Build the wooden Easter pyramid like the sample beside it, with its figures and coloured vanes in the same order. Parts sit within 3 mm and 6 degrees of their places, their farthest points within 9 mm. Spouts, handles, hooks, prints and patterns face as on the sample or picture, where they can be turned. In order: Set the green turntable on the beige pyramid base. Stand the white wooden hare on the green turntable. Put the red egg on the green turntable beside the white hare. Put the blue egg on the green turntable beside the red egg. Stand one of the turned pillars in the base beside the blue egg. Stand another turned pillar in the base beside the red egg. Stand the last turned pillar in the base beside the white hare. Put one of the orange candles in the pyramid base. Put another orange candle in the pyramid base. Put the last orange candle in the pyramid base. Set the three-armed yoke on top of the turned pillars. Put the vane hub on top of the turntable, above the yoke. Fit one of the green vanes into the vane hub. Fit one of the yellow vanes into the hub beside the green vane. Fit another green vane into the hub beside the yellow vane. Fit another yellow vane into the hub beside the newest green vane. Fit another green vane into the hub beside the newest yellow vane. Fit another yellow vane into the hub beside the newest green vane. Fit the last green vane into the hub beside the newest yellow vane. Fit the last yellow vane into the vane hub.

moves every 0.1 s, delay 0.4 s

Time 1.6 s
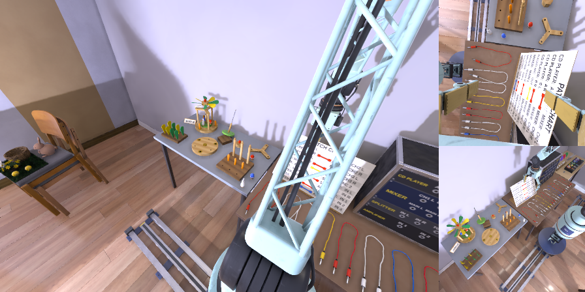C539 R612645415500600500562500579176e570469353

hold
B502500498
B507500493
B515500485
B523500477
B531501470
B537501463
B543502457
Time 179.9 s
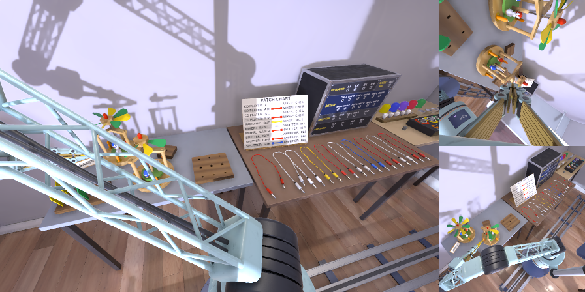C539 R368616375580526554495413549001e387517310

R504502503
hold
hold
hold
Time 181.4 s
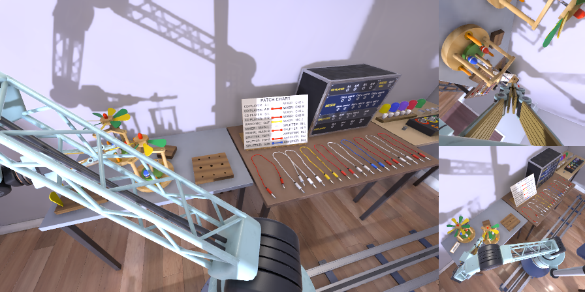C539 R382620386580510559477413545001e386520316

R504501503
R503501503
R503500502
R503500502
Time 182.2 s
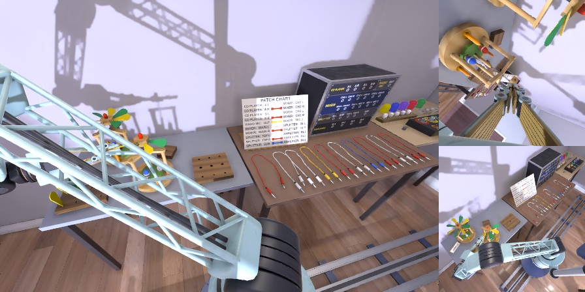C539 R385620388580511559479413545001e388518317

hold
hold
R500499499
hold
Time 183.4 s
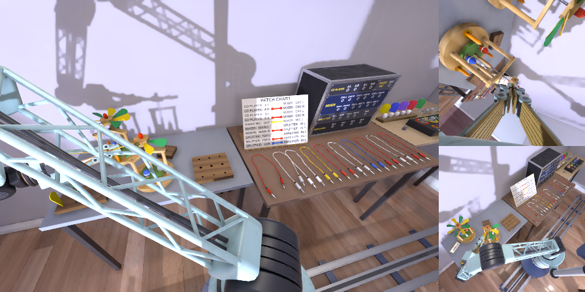C539 R386620386576511565475413543001e389516315

R510500491500488500500
R510500491499488500500
R511500492499488500500
R512500493499488500500
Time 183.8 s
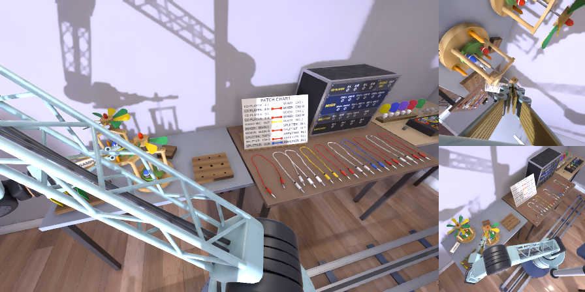C539 R389620383562511577468413538001e392508307

R512500494499488500500
R512500494499489500500
R512500494499489501500
R512500495500489500500
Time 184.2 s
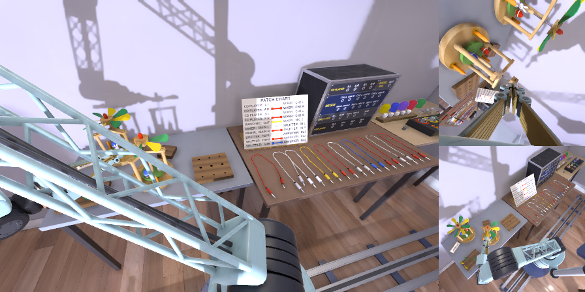C539 R394620379545511588461413531001e396501299

R511500497500491500500
R508500498500493500500
R506499499499495500500
R504500499499496500500
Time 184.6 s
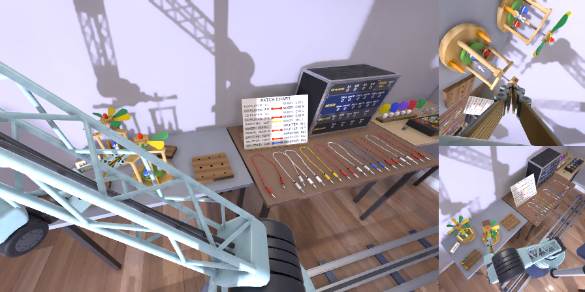C539 R399620376525511596455413522001e401495293

R503500499
hold
R501500500500500499500
hold
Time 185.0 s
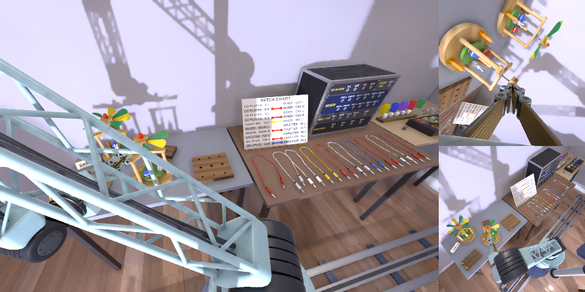C539 R402620376516512598453413518001e403493291

hold
hold
hold
R500501500501500500500
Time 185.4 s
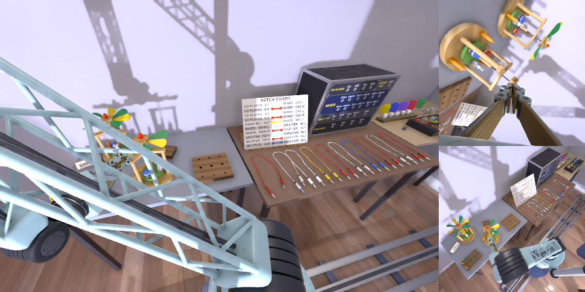C539 R403620376515512598453414518001e403493291

hold
R500501500500500500510
R500500500500501500504
hold
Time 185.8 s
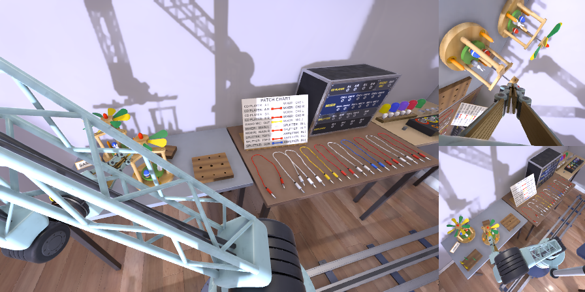C539 R403620376515511598453414517001e403493291

R500500500
hold
hold
hold
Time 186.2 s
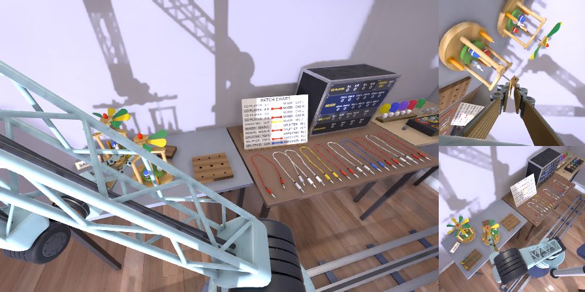C539 R403620376516511598453414517015e402494291

hold
R500500498500500500520
R499499494
R497498483
R495497473499500501500
R490498462497503504500
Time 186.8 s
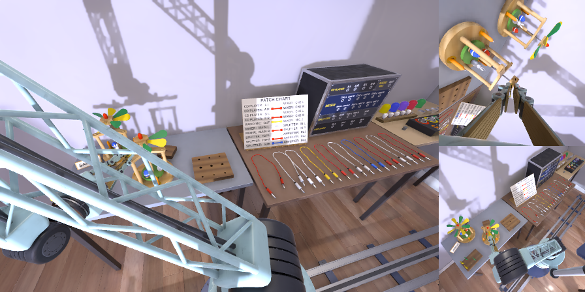C539 R403620375516511598453414517010e402494291

R485500459494509509500
R476505465489516517500
R469509477483522524500
R465513490480525527500
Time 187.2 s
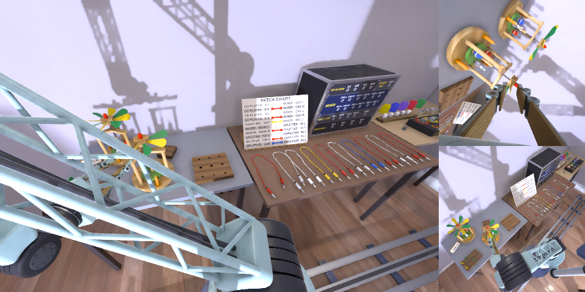C539 R401619365516513598455413519030e404492282

R463514498480525528500
R463516505480524528500
R464516508480523529500
R464517511480523529500
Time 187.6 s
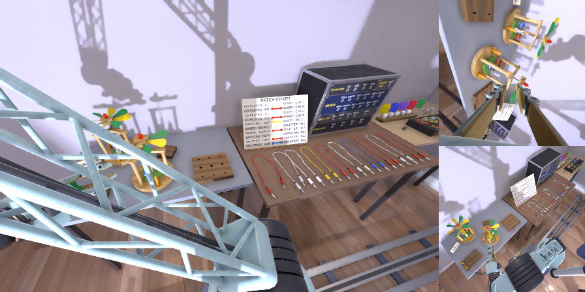C539 R389623354535538586490411544030e411484281

R464517512480523528500
R464517513480523528500
R464518513481524528500
R463518513480525529500
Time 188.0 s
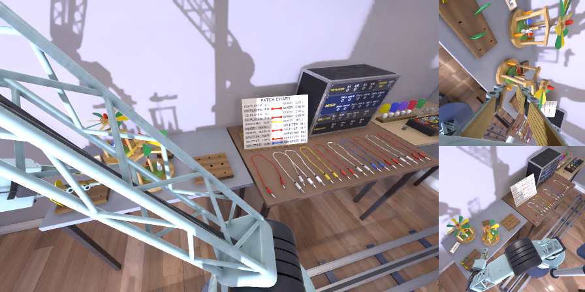C539 R375630356539572557540431560030e418480296

R461519513480525528500
R461519513484521525500
R461520512488516520500
R471516508493509512500
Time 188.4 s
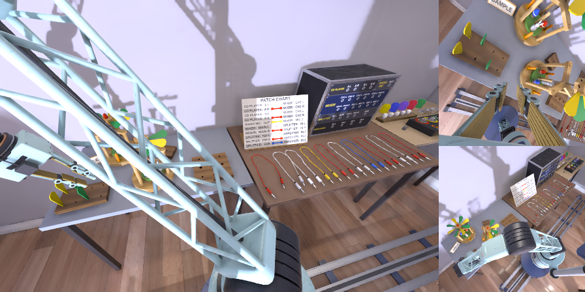C539 R360637360523595523580468551030e424479312

R483509505497504506500
R493503501
R498501501
hold
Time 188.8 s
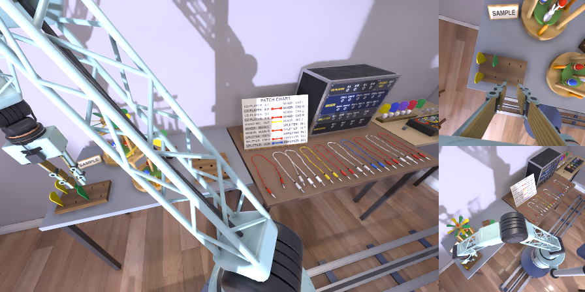C539 R345645364503600502594497533030e424482324

hold
hold
hold
hold
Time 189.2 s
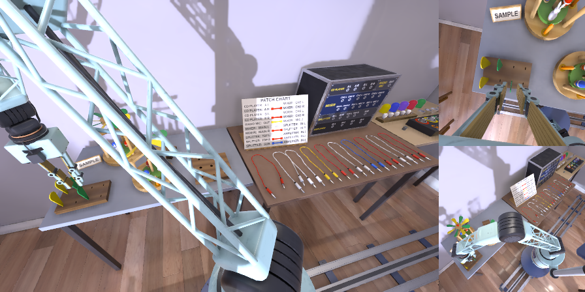C539 R343646364500600502595499532030e423483325

R500505500500500500486
R500510500
R499519500499500499500
R499524500499500498500
R499522500
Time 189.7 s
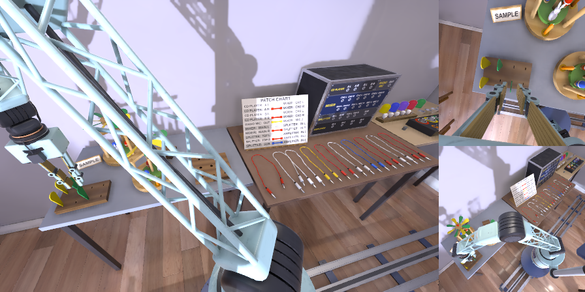C539 R343646364500600502595500532030e423483325

R499515499500500499484
R500506500
R500504500
hold
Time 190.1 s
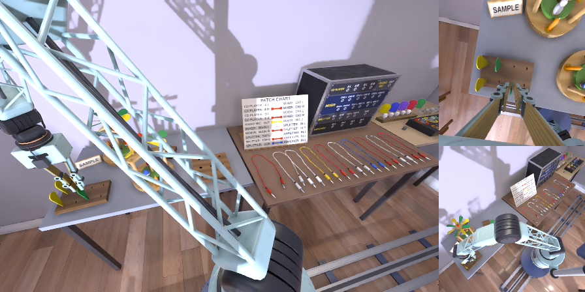C539 R343655364502600501595498532016e418488327

hold
hold
R500500500
R500495500
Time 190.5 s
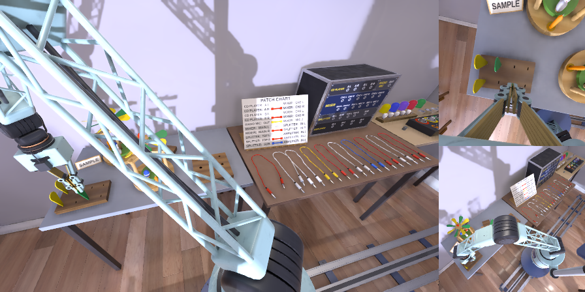C539 R343656364502600501595497532001e417489328

R500481500500500499500
R501467501501498497500
R506461503503494488500
R511463506506490478500
R517467510508487469500
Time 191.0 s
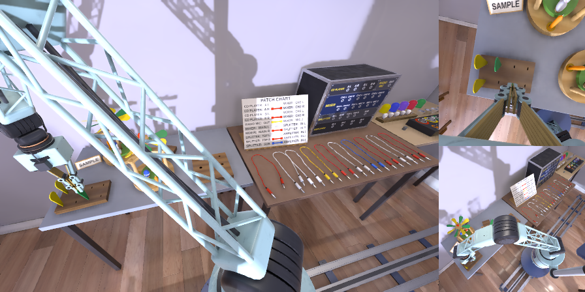C539 R343655364503600501595497532001e418488327

R523470513510485464500
R527474515510484462500
R530476515511484460500
R531478515511484459500
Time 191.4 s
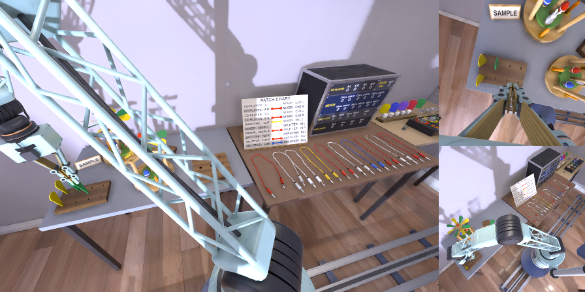C539 R345641365515599505590484540001e418486323

R531480515511484458500
R531482517511484457500
R531484517511485457500
R531488518509487463500
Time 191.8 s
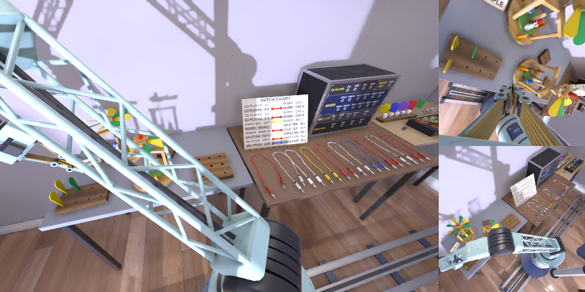C539 R358628372560576527556437553001e400503318

R531492520506490472500
R525496517504494484500
R515499510
R506501504500500499500
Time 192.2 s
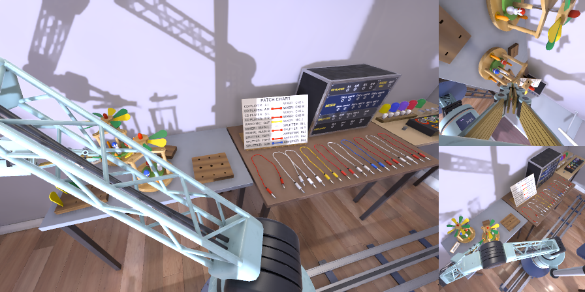C539 R371621379581530550502413550001e387518314

hold
hold
hold
hold
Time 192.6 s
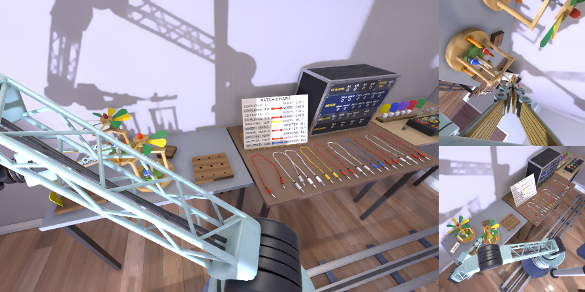C539 R379619385581511557481413545001e386521316

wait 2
R503502501500500498500
R506503503500499497500
R507502504
R505501503
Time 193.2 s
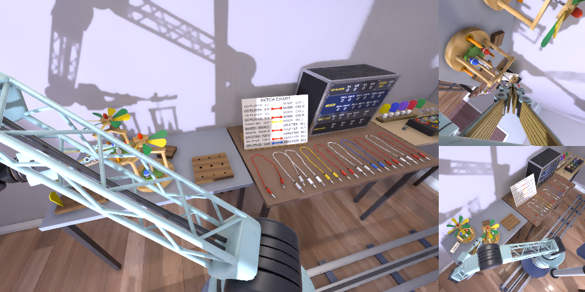C539 R379619385582512557481413545001e386521316

R504500502499500501500
R504499502
R505499503499500501500
R504500504
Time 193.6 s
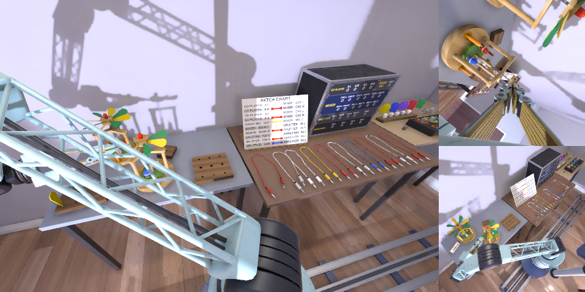C539 R382620386581509558478413545001e386521317

R504501503
R503501502
R503500502
hold
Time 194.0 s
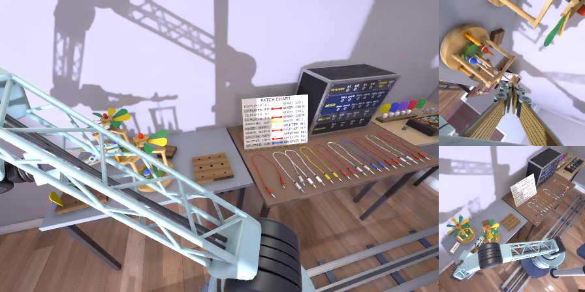C539 R383620387581511557479414546001e387520318

hold
hold
R500500499
R499500499
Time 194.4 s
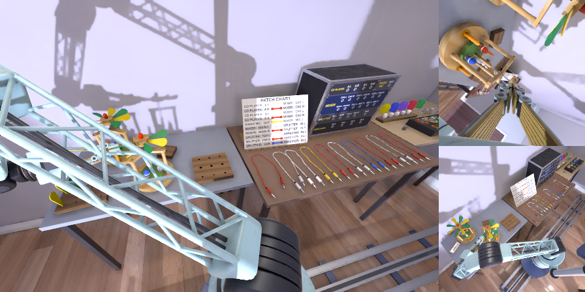C539 R384620388581511557479414546001e387519318

hold
hold
hold
hold
hold
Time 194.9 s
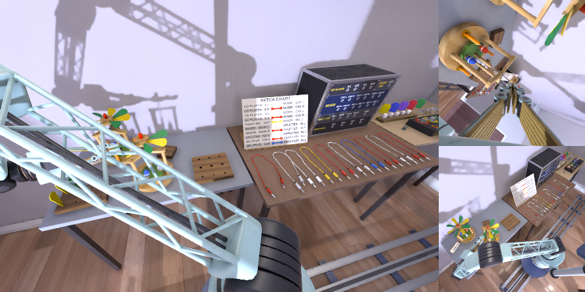C539 R384620388581511557479414546001e387519318

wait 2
R501500499500499500500
R502500498500497500500
R503500496500495500500
R504500493500493500500
R506500492499490501500
R508500490499488501500
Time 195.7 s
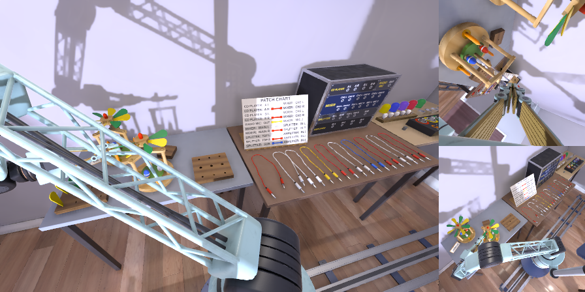C539 R384620388580511559478414545001e388519317

R510499489499487501500
R511500489499486500500
R511499489499486500500
R512500490499486500500
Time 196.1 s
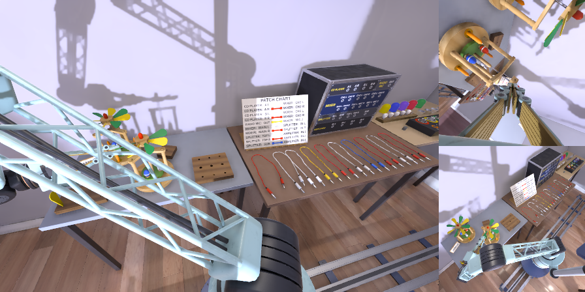C539 R386620385572510568473413542001e389515313

R513499491499487501500
R514500492499487501500
R513500492499487500500
R514500493500487500500
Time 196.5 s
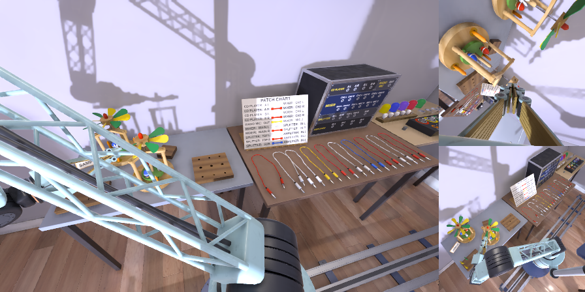C539 R392620380553511584463414534001e395504301

R514500494500487500500
R513499496499488500500
R511500497499490500500
R508500498499494500500
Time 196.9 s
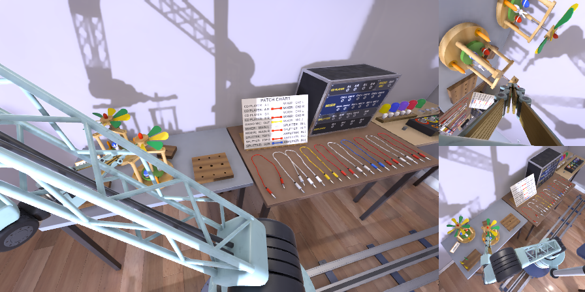C539 R397620377533511594457413525001e400497294

R506500498500496500500
hold
R502500500500500499500
hold
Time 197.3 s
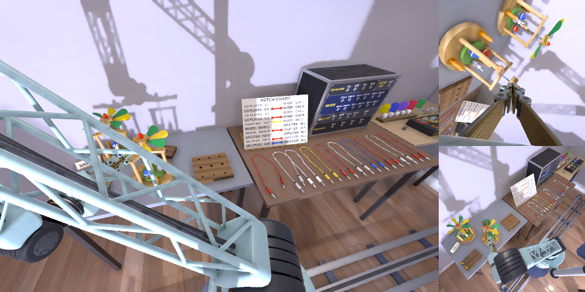C539 R402620376517511598453413518001e403493291

R500500500500500500500
hold
hold
hold
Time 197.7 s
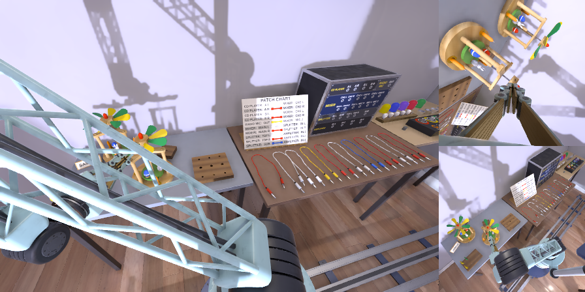C539 R403620375516511598452414517001e403493291

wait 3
R498499500499500500500
R496498501497500500500
hold
hold
R500500500
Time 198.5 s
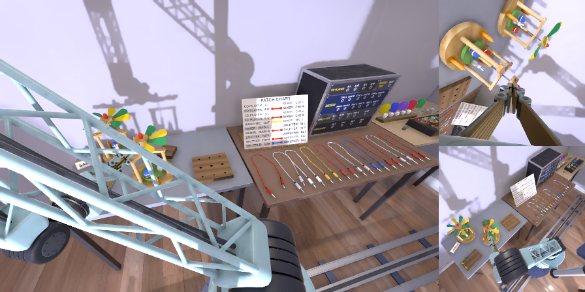C539 R403620375515512598453414518001e403493291

R501500500500499500510
R501500500500499500504
hold
hold
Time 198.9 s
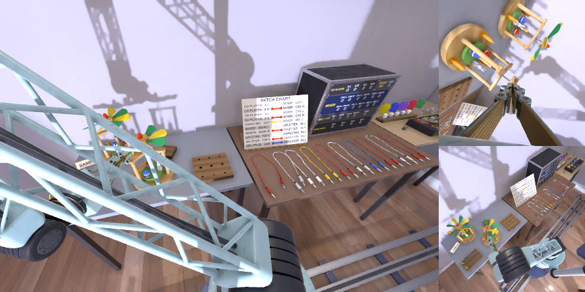C539 R402620376516514598453414520001e405491291

hold
hold
hold
hold
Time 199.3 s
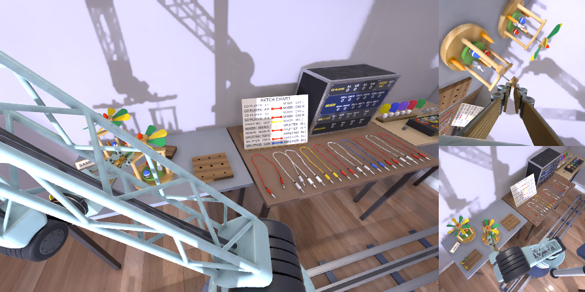C539 R402620376515514598453414519010e405491291

R500499497500500500520
R499499494
R498498485
R496498477500501500500
R490501467499502501500
R482507463498504504500
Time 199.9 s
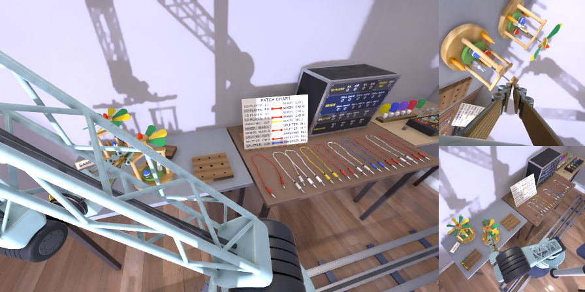C539 R402619374515514598453414519019e405491290

R472515466493509511500
R464520474488515518500
R458520485484520523500
R453519492482522526500
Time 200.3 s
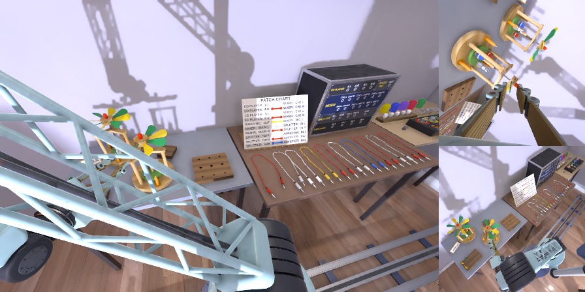C539 R398620362516515597455413521030e405491280

R452517501480522527500
R450514506480522527500
R449511510480522527500
R448511513480522527500
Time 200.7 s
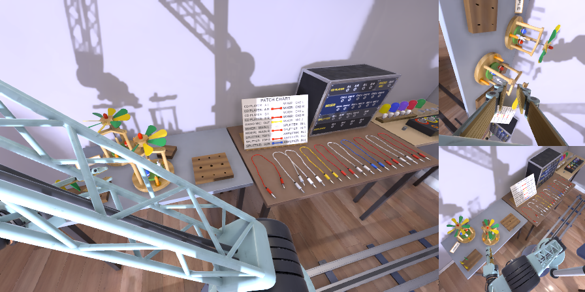C539 R382628354533540586490411545030e407489281

R448510516480522527500
R446510518480523527500
R445511519480524527500
R445512520480525526500
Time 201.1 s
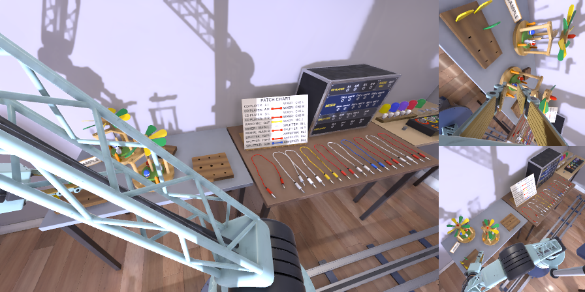C539 R361633356538572558538431561030e410487296

R445513521481525525500
R444514522483524524500
R447515521487518519500
R453516518492511513500
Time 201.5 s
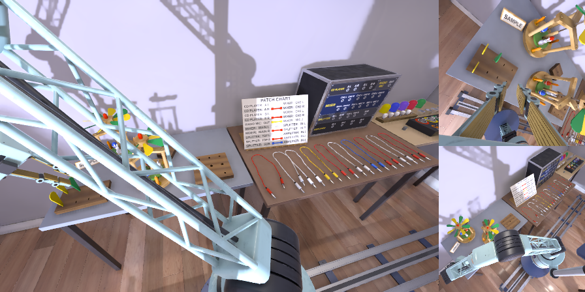C539 R339638363525594524577466554030e411490314

R467513512496505508500
R482508508
R494503503
hold
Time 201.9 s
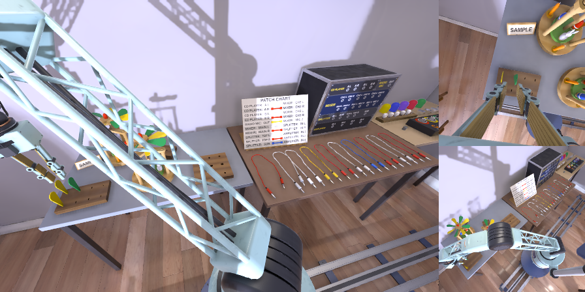C539 R318644370506600501594494535030e406500328

R500500501
hold
hold
hold
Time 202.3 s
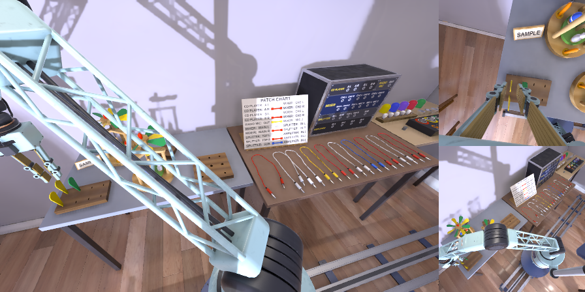C539 R313646372503600500594497533030e405503331

hold
R500504500500500500486
R500510500
R499519500501501500500
R499524499
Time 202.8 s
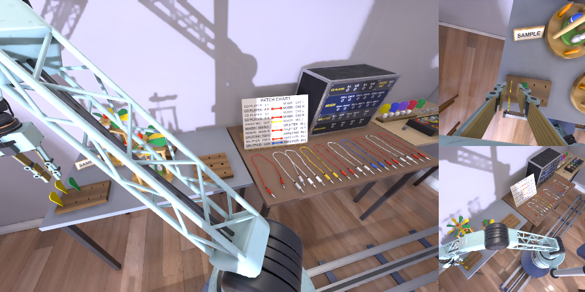C539 R313646372502600500594498533030e405502330

R499522499
R500515500501500500484
R500506500
R500502499
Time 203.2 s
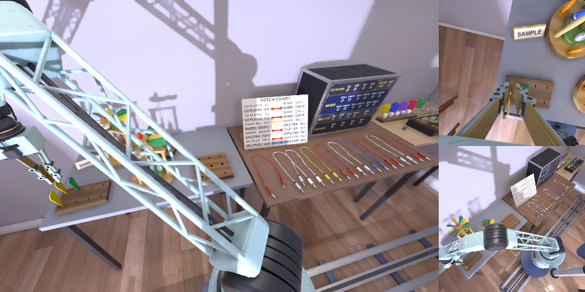C539 R313653372502600501595498533016e403505331

hold
hold
hold
R500499500
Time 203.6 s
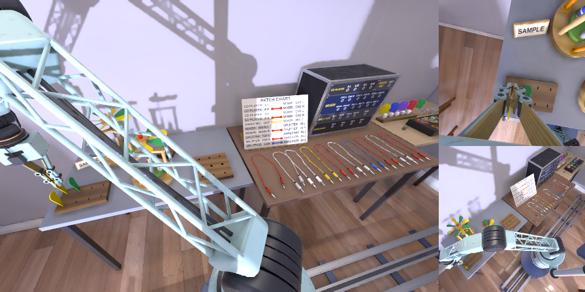C539 R313657372502600502595497532002e401507331

R500494500
R499481499
R500467496500500499500
R504454488501497492500
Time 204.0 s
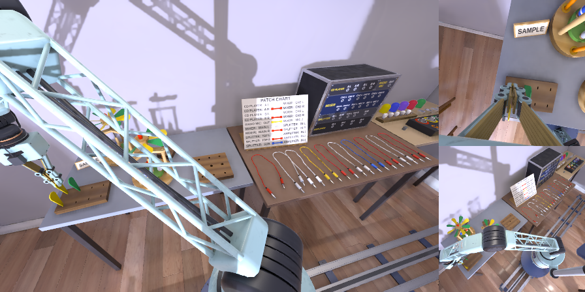C539 R313657372502600502595497532001e401507331

R510449481503493484500
R520450480506489475500
R530455482508486468500
R542463488509485464500
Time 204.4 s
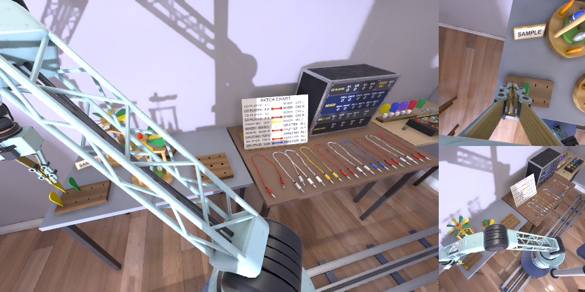C539 R313644370505600502594495534001e404502328

R553468495510485461500
R560476504510485459500
R562483510509485459500
R562490517509485458500
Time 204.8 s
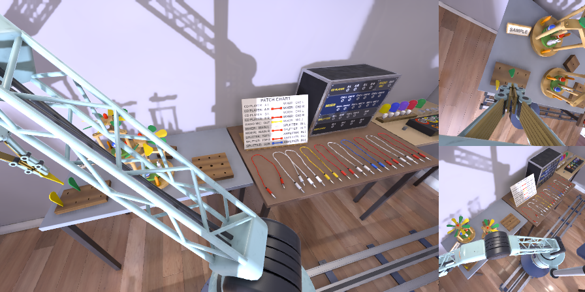C539 R325625363538591516578460548001e398504317

R560495522509485459500
R556501527509485461500
R554503530507486464500
R548505531505490474500
